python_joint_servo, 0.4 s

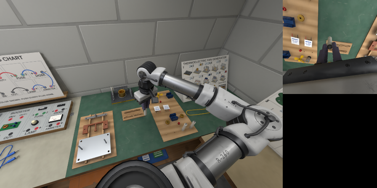R joints 77 98 -79 125 -77 95 21, 611 -91 147, -1 0 -100, -47 88 0, 14. Torso joints 664. Base. Camera 252 -13 594, 72 -11 -69, -15 -99 0
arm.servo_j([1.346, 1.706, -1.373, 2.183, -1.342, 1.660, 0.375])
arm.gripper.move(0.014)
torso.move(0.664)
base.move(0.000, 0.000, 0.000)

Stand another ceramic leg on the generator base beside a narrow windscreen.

arm.servo_j([1.048, 1.732, -1.423, 1.978, -1.364, 1.643, 0.463])
arm.gripper.move(0.008)
torso.move(0.663)
